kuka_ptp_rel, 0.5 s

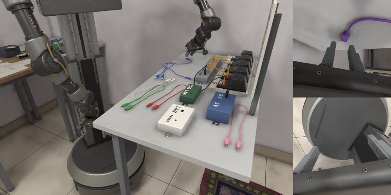R joints 21 -3 -123 39 -27 -16 8, 130 -71 506, -20 6 -98, -76 -64 11, 110. L joints 41 76 -96 81 -76 -6 -92, 103 653 838, -64 11 -76, -17 -99 0, 28. Torso joints 856. Base. Camera 1084 -253 1239, -76 43 -48, 51 86 -4

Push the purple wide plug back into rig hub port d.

R: PTP_REL {A1 -0.02, A2 0.02, A3 -0.01, A4 -0.01, A5 0.05, A6 0.01, A7 -0.02}
L: PTP_REL {A1 -1.83, A2 -1.95, A3 -0.32, A4 -3.10, A5 2.70, A6 1.01, A7 -0.61}
